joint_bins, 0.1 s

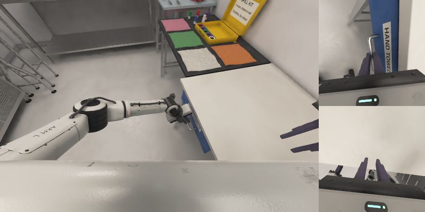R joints 116 108 -100 141 -84 105 -69, 233 -397 1001, 0 0 -100, -98 -22 0, 30. L joints 56 -3 -99 58 69 -38 78, 447 -171 692, 11 -49 -87, 20 -84 50, 12. Torso joints 391. Base. Head 0 57. Camera 140 -1 1346, 54 0 -84, 0 -100 0

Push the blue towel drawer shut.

128 128 128 128 128 128 128 60 128 128 128 128 128 128 128 0 128 128 128 128 128 128
